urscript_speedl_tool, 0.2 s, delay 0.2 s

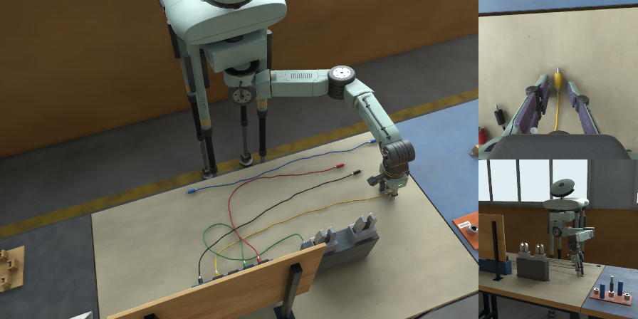R 479 1077 639, 18 98 5, 26 0 -97, 34. Base. Camera 1099, -4 80 59, 100 4 0

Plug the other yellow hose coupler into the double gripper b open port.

speedl(in_tool([0.000, 0.000, 0.000, 0.00, 0.00, 0.00]), a=5)
rq_move(255)
set_base([0.000, 0.000, 0.00])
